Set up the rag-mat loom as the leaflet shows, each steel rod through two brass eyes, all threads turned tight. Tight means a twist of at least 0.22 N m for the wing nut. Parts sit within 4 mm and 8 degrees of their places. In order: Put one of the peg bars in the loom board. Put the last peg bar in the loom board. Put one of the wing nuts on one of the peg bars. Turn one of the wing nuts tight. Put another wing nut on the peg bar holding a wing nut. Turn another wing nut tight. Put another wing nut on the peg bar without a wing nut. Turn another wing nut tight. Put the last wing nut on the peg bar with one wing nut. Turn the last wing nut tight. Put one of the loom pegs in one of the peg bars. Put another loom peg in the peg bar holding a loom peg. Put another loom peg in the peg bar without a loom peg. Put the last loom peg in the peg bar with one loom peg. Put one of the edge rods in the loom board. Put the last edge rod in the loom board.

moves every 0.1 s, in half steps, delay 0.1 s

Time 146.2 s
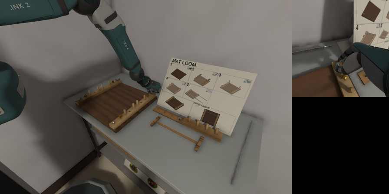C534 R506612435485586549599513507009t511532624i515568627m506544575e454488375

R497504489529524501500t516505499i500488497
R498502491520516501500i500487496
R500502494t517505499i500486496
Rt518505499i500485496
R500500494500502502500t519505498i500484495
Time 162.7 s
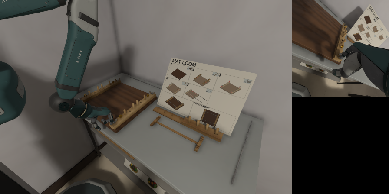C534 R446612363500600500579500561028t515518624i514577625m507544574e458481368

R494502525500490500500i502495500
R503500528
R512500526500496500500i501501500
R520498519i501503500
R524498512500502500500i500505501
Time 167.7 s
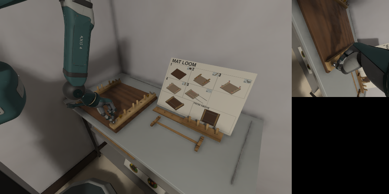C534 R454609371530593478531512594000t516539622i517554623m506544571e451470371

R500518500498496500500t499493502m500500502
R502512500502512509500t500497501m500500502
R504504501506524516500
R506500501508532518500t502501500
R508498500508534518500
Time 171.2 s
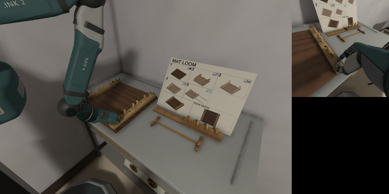C534 R455612371492586551599514492008t508533623i516566626m507544566e462486365

R503498497477476500500m500500501
R502498499478476499500t507506499i500491498
R502498499480474499500t506509498i501489497m500500499
R502498499480474499500i501489497m500501498
R502498500480474497500i500491497
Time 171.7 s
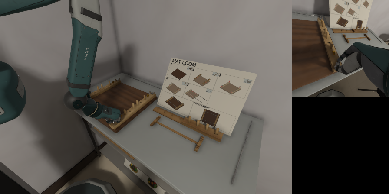C534 R455612370484594531598513511004t512534623i517563625m507544566e460478364

R502498500482472498500t504505499i500493498m500501498
R501496502484474498500t503503499i500494498
R500488500490482498500t503501500i500495499
R500478498t502500500i500497499m500499501
R500474498t502498501i500498500m500499502
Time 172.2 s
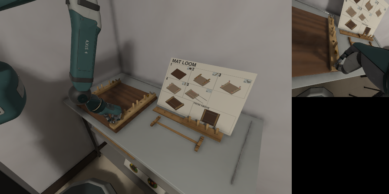C534 R455611370481597515595514529000t514538623i516560625m507545563e458472364

R500476498i500499500m500499503
R500486500t500494501i499504501m500499506
R500496500
hold
Rm500500502
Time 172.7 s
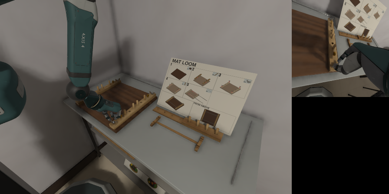C534 R455607370481597515595513529006t515532624i515562625m507543569e456467362

R500500500500500500500m500500502
hold
R500498500m499500502
Rm499500502
Rm500500502
Rm500501502
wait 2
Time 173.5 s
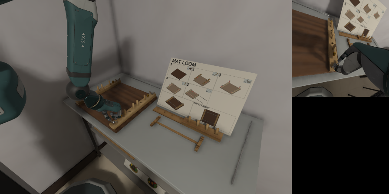C534 R455607370481597515595513529007t515531624i515563625m506544574e456467362

Rt500498501i500503501m500500502
Rt500487503i501515503m499502516
Rt500472502i503529502m498514536
Rt500463499i507535499m498543547
Rt500469496i506528496m499554534
Ri506515496m502547514
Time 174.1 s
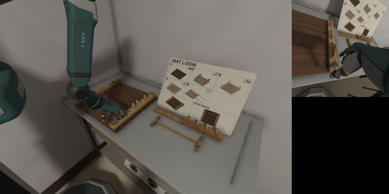C534 R455607370481597515595513529067t515500626i520596627m504568619e456467362

Rt500492498i503506498m502527501
hold
hold
hold
R521494499504502493500t500502501i500499500m501497500
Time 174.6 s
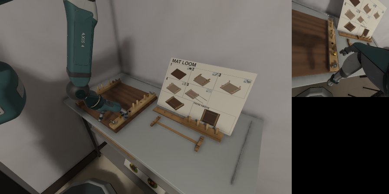C534 R455607370481597515595513529096t515488623i524603625m506606625e456467362

R544490499509502482500t500511501i500490500m501487500
R568486499511504472500t500511501
R586482501513504466500t500512501i500493499m500487500
R597482501512504462500t500508499i500492499m500488500
R597484500510504459500t500506499i500489500m500488501
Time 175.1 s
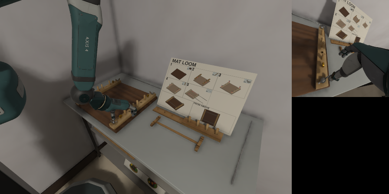C534 R471603371502597524596491526075t515501625i523592626m507591625e460469358

R599486500510504459500t500509499i500489500m500488500
R599490500510504459500t500512500i500488500m500488500
R599494500508504461500t500511500i500488500m500488500
R599496500507504463500t500511500i500488500m500490500
R603498501500504475500t500510500i500495500m500495500
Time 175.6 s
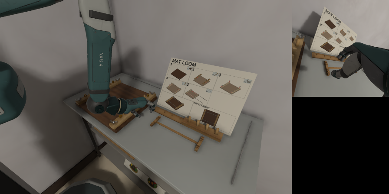C534 R498600372536588530588457521043t515515624i523573626m507572626e467478352

R604500503494504490500t500510500i500496500m500497500
R606504504486502507500t501507499i500494499m500494499
R606508504481502520500t500503500i500498500m500499500
R608510504479500526500t501508498i500495499m500496498
R608510504479500526500t500501500i500502500m500502500
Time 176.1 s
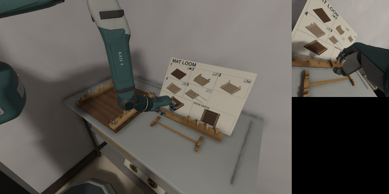C534 R525602373536591521589460524025t515526624i523566625m507566625e469479347

R607514502479498526500
R600514502480496524500
R580512501484496521500
R555508501490498516500
R527504499
